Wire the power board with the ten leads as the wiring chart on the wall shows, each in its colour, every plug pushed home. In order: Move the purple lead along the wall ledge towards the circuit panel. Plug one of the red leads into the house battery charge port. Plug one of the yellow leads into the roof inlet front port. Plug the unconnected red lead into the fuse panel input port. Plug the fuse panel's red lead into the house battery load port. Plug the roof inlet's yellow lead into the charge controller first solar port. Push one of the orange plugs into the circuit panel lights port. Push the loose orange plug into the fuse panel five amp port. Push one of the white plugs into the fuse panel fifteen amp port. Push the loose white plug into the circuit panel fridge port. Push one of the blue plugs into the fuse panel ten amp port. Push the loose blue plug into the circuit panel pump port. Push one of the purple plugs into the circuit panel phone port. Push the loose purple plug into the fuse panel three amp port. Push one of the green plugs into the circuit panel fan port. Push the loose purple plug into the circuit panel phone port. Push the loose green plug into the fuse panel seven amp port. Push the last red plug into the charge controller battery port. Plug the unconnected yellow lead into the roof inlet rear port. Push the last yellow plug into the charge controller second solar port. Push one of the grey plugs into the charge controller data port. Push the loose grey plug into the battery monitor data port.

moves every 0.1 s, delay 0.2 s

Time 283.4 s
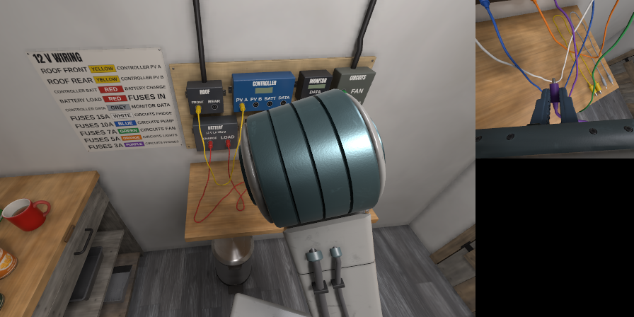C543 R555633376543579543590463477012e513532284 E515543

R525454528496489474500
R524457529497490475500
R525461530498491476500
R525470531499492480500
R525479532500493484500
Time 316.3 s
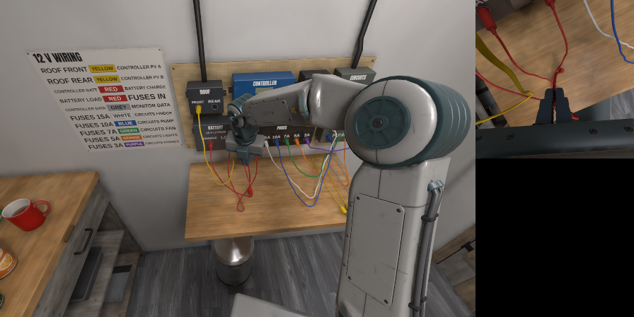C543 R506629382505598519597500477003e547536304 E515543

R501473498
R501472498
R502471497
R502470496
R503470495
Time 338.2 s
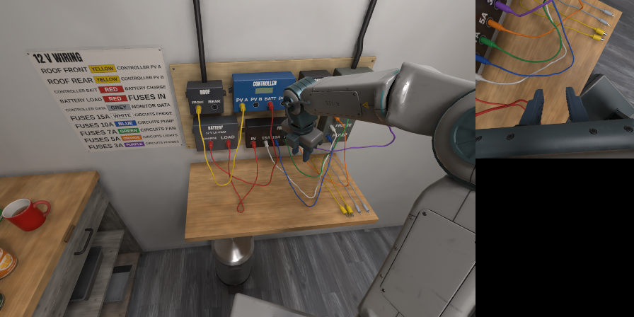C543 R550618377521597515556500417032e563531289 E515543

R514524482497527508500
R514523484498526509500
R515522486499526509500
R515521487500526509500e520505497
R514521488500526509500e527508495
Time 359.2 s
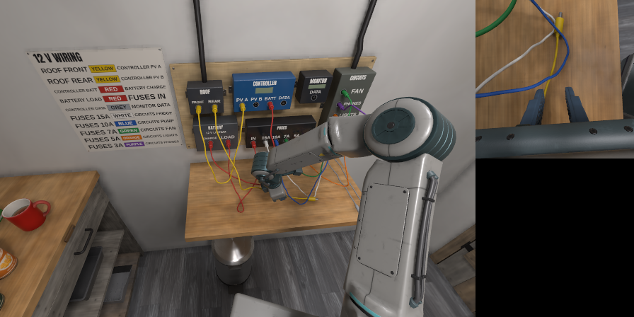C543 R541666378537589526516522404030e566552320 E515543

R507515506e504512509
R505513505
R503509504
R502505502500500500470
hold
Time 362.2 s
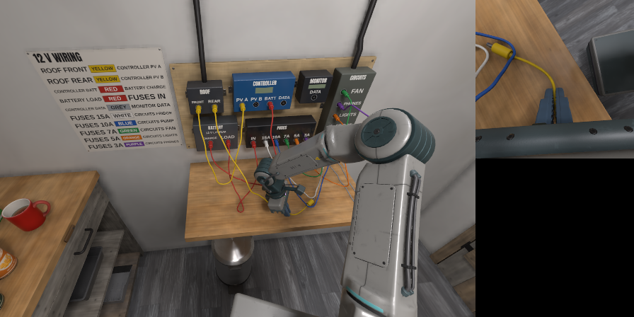C543 R546678364541591494467509406003e568561327 E515543

R498500498
R495501496500498500500
R491501492500495500500
R488501489499494500500
R486501488499493500500
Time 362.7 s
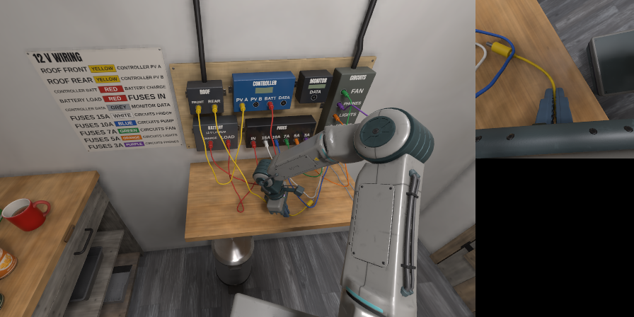C543 R545678363541591495469509405003e568561327 E515543

R485501489499492500500e494500502
R483501491499491500500
R481501493499491500500
R479500495499491500500
R478500496499490500500
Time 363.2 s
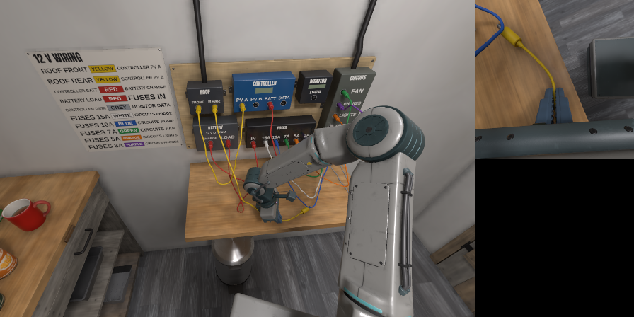C543 R536679357541591499483507402003e564560328 E515543

R479500497499490500500
R480500498499491500500
R485500498499494500500
R491500499500496500500
R496500499
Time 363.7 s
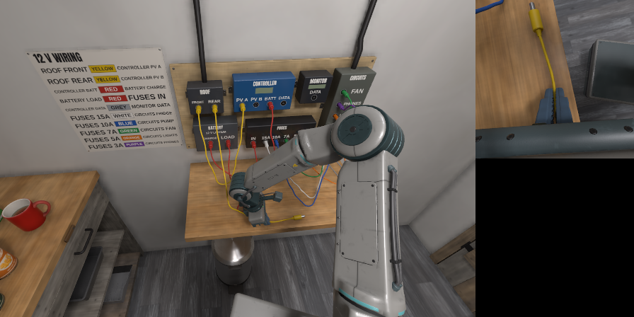C543 R525678355541591504500505400003e558561329 E515543

hold
hold
hold
R501500500500499500540
R500500500500499500540
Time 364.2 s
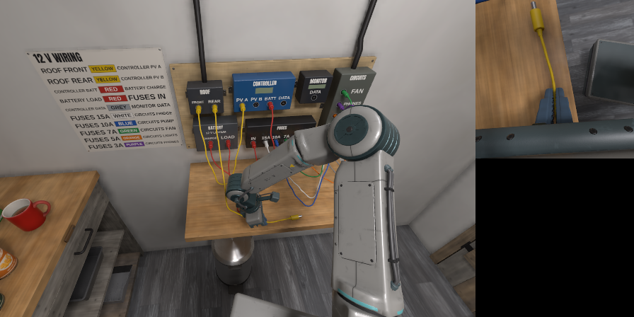C543 R524679355541591505502505400003e556561330 E515543

R500500500500500500535
hold
hold
hold
R501500500500502500500
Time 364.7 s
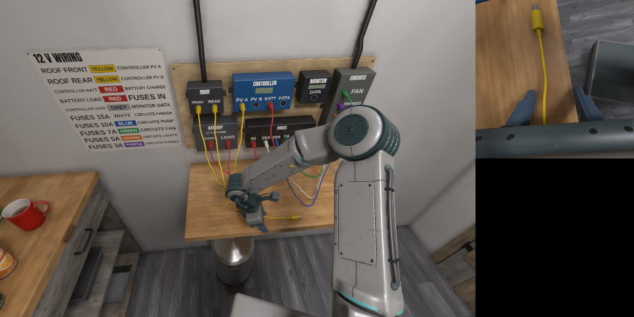C543 R524678355541591505502505400056e556561330 E515543

R502498501500505500500
R505495502499512500500
R507492502497520500500
R510491502497523501500
R513490503498520501500
R518489505498511500500e516498495
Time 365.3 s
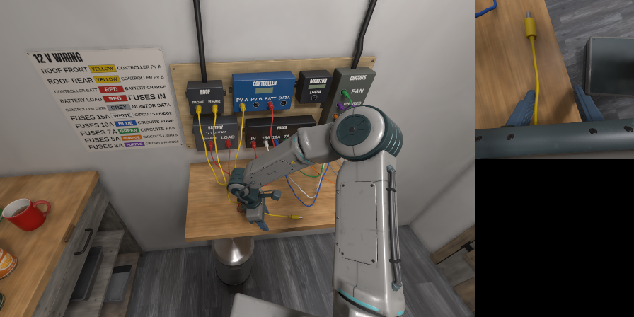C543 R526677356541591496485503401056e558561330 E515543

R524489506499500500500e518496492
R527490507500491500484
R527490506500485500500
R526490504500480500500
R526491503500476500500
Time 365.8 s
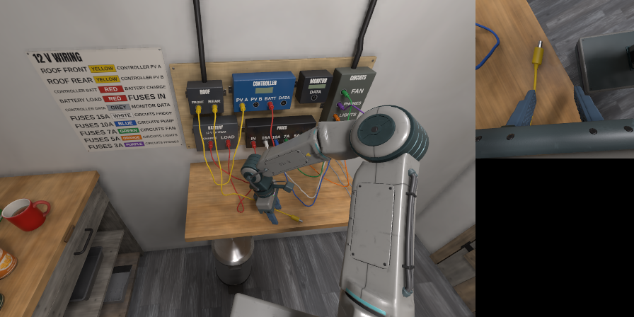C543 R536671358539591489472500404042e566559326 E515543

R522492502500478500500
R514494501500485500500
R507497501500492500500
hold
R501500500
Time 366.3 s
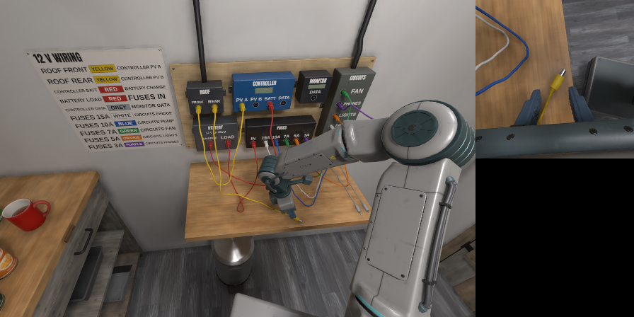C543 R548667360540591503508500400040e573552317 E515543

hold
hold
R504506499500504496500
R507514498500508492500
R508520498500510490500
R508521497500510490500
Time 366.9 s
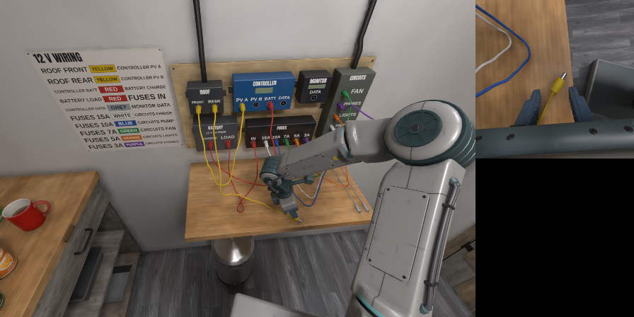C543 R549667360542590503508500400040e572553318 E515543

R505518498500507494500
R501514499
R500508500
R500504500
hold
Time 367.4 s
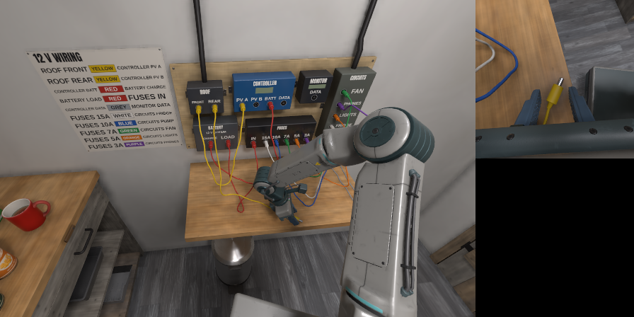C543 R552677359553584497495499400040e567561327 E515543

hold
R501500500500500500460
hold
R500500500
hold
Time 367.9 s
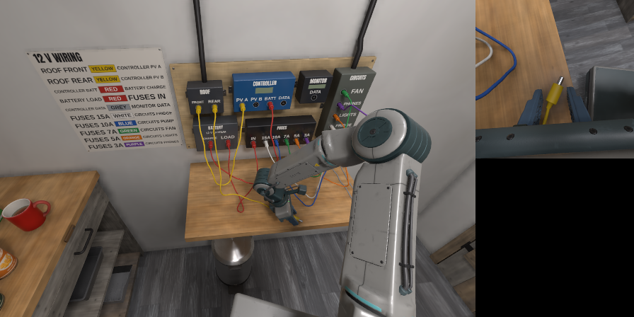C543 R552678359553585497495500400020e567562328 E515543

hold
R500497500
R500494500
R500490500
R500488499
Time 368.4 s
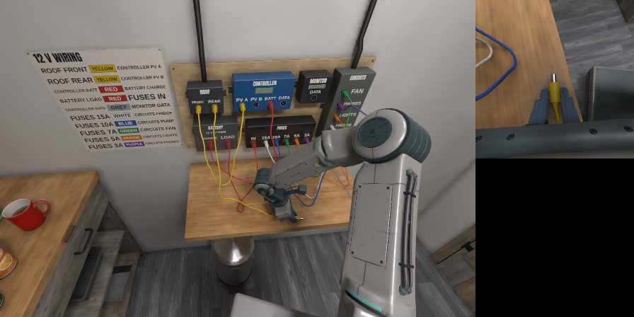C543 R552678359553585497495499400015e567562327 E515543

R500489499
R500491500
Re503499498
hold
hold
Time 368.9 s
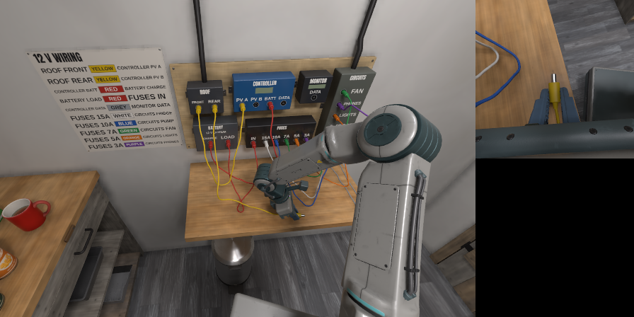C543 R552672359553585497495499400015e567558324 E515543

hold
hold
hold
hold
hold
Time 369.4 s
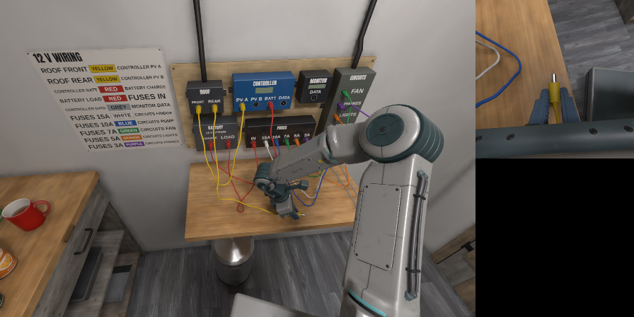C543 R552672359553585497495499400015e568558324 E515543

hold
hold
hold
hold
hold
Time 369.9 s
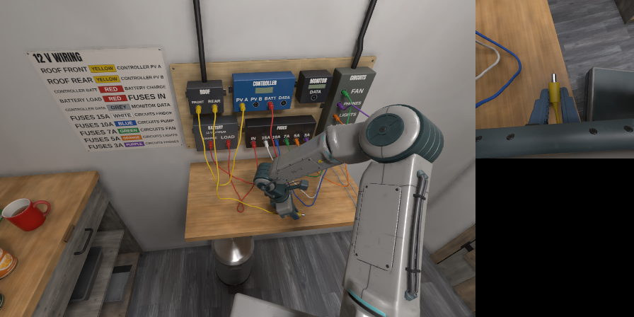C543 R552672359553585497495499400015e568558324 E515543

hold
hold
R498493503500496500500
R495484507500491500500
R490471511500485501500
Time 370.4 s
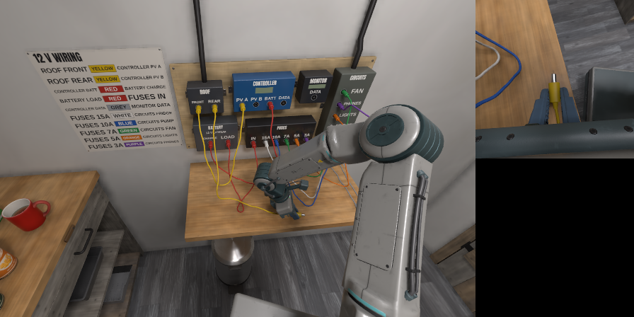C543 R552672359553585497495499400015e568558324 E515543

R486461516500479501500
R483455519500475501500
R482454520500473501500e499476473
R483454519500474501500e502478473
R483455518500475501500e502480473
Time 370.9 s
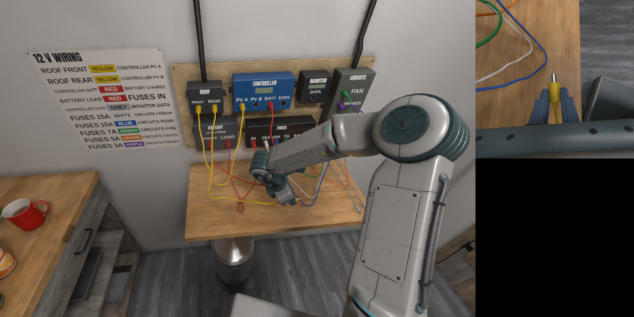C543 R546656366551585513526500403015e566548315 E515543

R482455518500474501500e502482473
R482454519500473500500e503485473
R482452518500473500500
R481452518500472501500
R481452517499472501500
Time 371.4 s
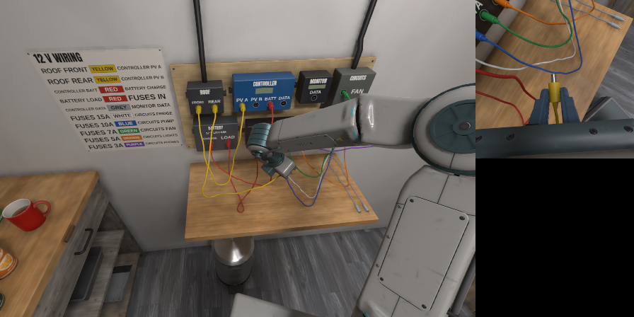C543 R537631376538586535568500427015e568537300 E515543

R482453518499473500500
R482455520499474500500
R481456523500474501500
R482458526500475501500
R483461529500477500500
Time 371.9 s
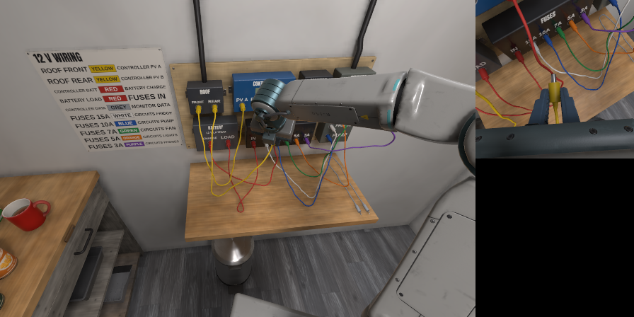C543 R526606386516587547595499469015e573535293 E515543

R485472531499481500500
R487484531500485500500
R491500532500491500500
R494512531
R496519526
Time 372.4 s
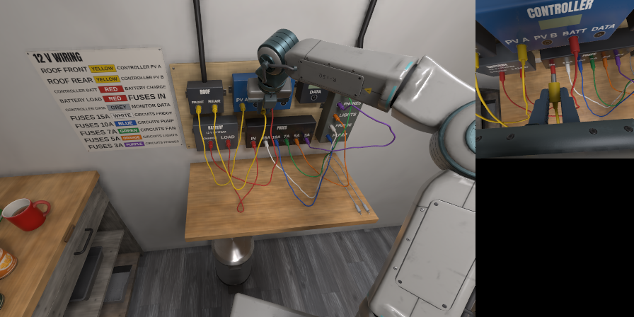C543 R518588401496587549600500508015e577544306 E515543

R498519518501500500500
R500514509
R500508504
R500504502
hold
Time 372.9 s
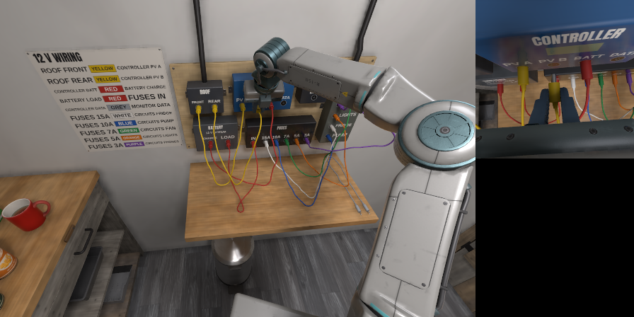C543 R516596413495587549599500511015e574552316 E515543

hold
hold
hold
hold
hold
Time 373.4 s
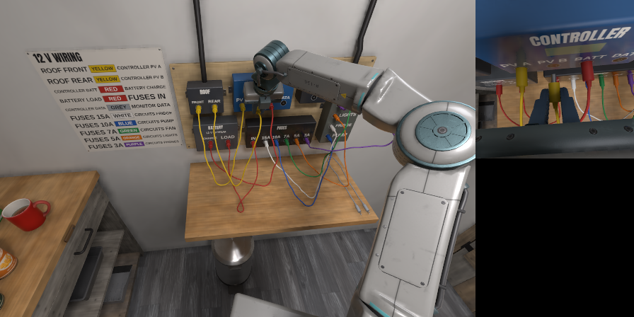C543 R516597413495587549599500511015e574552316 E515543

hold
R500500502500499500500
R500500505
R500500507
R500500507
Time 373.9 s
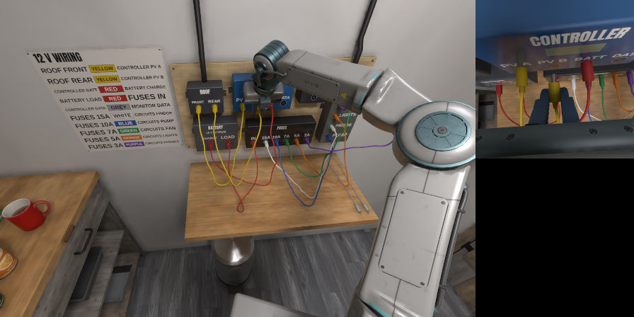C543 R516597413494587549599500511015e574552317 E515543

R499500506
R500500506
R500500507
R499500510501500500500
R499500511
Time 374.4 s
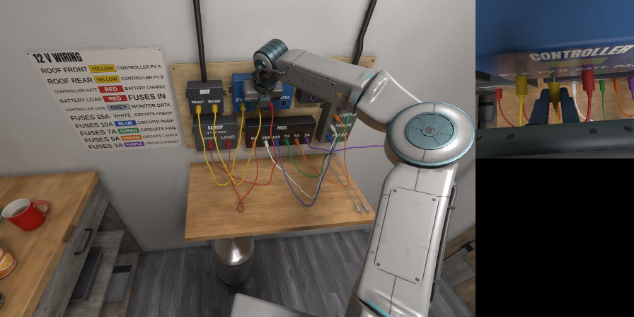C543 R516597417494587549599500511015e573554319 E515543

R499500510502500500500
R499500511
R499500511
R499500507
R499500507503500501500
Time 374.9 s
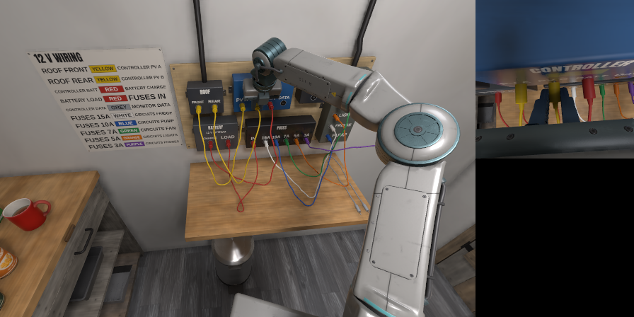C543 R515597420495587549599500511015e571556322 E515543

hold
hold
R499500502500500500500
R500500498499500500500
R500500497
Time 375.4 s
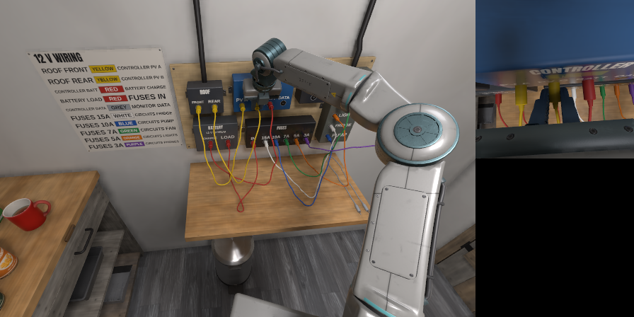C543 R515597421494587549599500512015e571556323 E515543

R500500497
hold
hold
R500500499499500500513
hold
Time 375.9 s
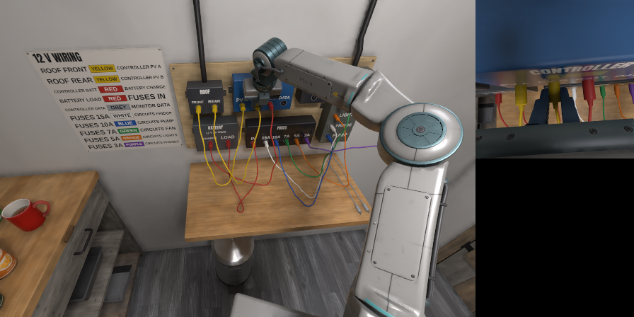C543 R515597420494587549599500511015e571556321 E515543

R501498498
R501494494
R502489486
R504486477500501500500
R508490467500505500497
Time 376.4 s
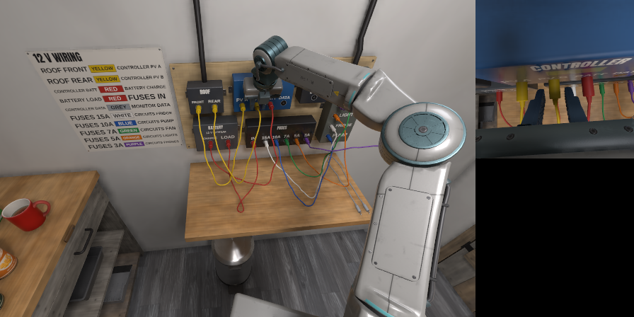C543 R516596418494587548599500511028e572555320 E515543

R512497460499509500500
R516507457498514500500
R520515456497518500500
R522520457497522500500
R522521460496524501500
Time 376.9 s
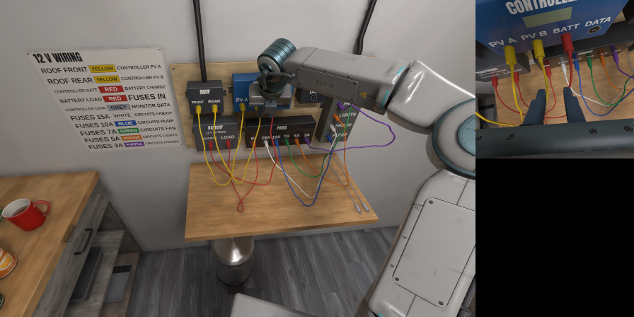C543 R522595399502588548600500495025e577544306 E515543

R520521468494525502500
R519521476493526502500
R517520482493527503500
R516519484493527504500
R516520485494527505500
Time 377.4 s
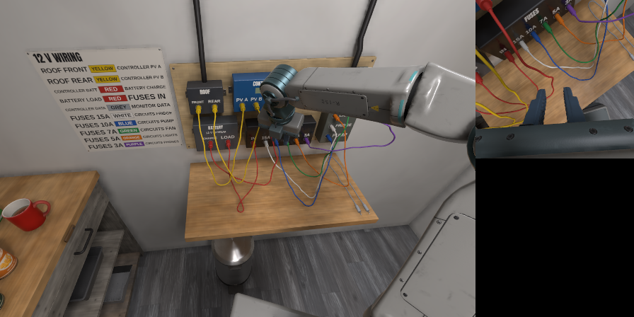C543 R533606381519592535587500451025e575536292 E515543

R516520486494527505500
R515520485495527505500
R515520485495526506500
R515520485496526507500
R516519485497527507500
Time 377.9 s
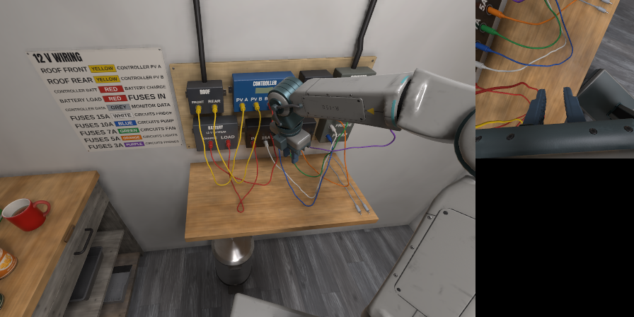C543 R541617373523596514552500415025e574536294 E515543

R516519485498527507500
R515519486498526507500
R516519488499526508500
R516519489500525508500
R517519489501525507500
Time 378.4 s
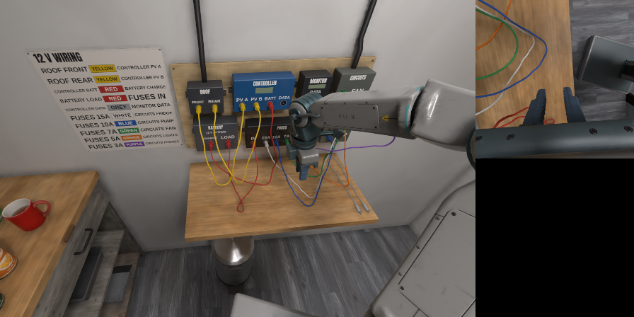C543 R550627365513599501505500400025e577536292 E515543

R517520490502526507500
R518520491503527508500
R518520490503527508500e518503487
R519520490504527507500e524507486
R518520490505527507500e521506485
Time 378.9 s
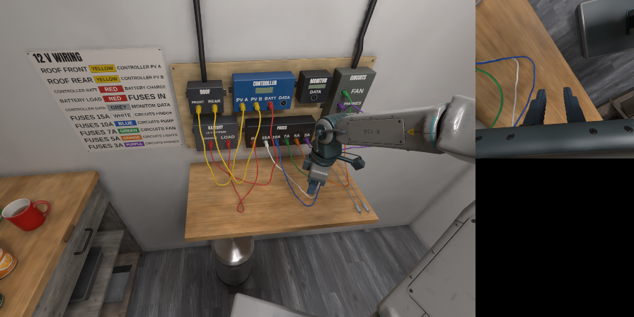C543 R559638360498600501457500410025e582536287 E515543

R518520490505526506500e517504484
R518520491506526505500e513502485
R521521493506527505500
R525521494506527504500
R531523496506527502500
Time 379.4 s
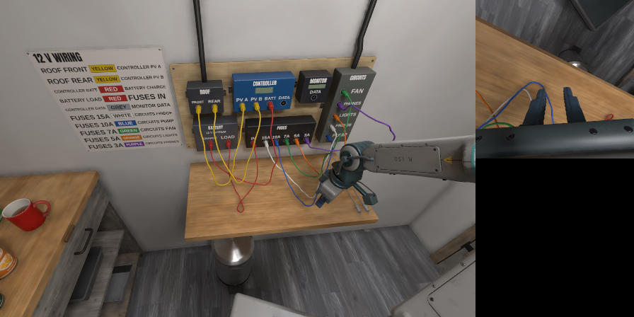C543 R569649355490599514419500441025e592539279 E515543

R536524498505527501500
R539523500504525501500
R540521502504522501500
R538517505503516500500
R535512507502510499500
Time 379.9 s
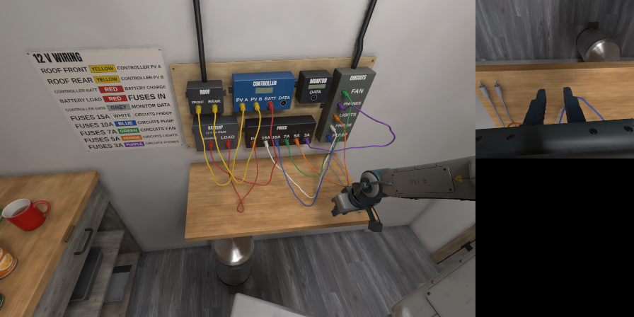C543 R587662354496596527401500486025e592539279 E515543

R535508511
R536506513
R535505514500500500500
R531504513
R523503509
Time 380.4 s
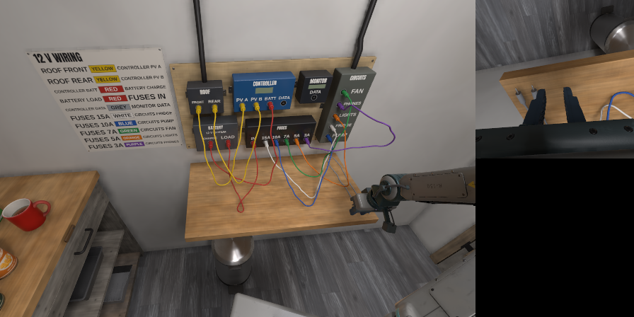C543 R606667359500596529400500499025e600546282 E515543

R515502506
R507501503
hold
hold
hold
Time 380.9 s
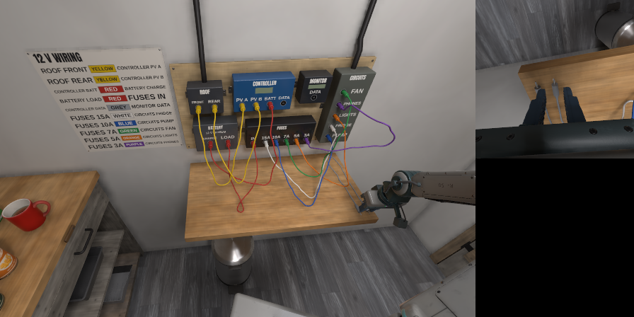C543 R615669363500596529400500499025e608552282 E515543

hold
R500502505499499500500
R500504511498498500500
R500509516497497500500
R499513516497497500500
R500516511
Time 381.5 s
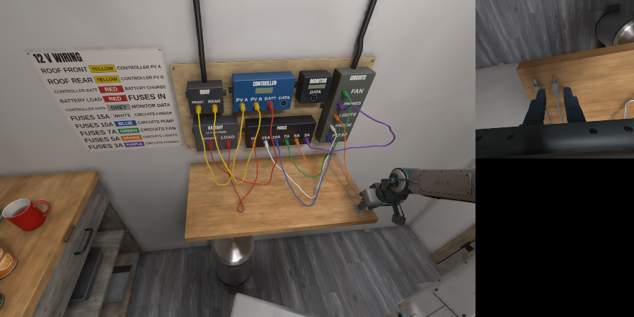C543 R615670366499596528400500497025e609554284 E515543

R500517505
R500514500e500505509
R500510499
R500506499
R500503500500500500485
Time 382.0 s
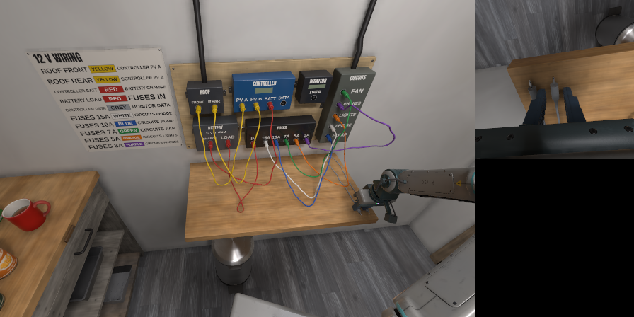C543 R615678370499597525400500495025e611560291 E515543

hold
hold
R500500500500500500497
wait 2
R499499499
R497497499500498500500
R495493499500496500500
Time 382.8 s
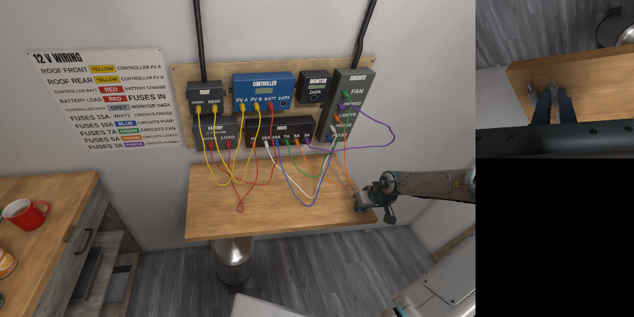C543 R615679370499597526400500495011e611561292 E515543

R489489497500494500500
R482486496500492500500
R475489494500494500500
R470494493500496500500
R467498492500497500500
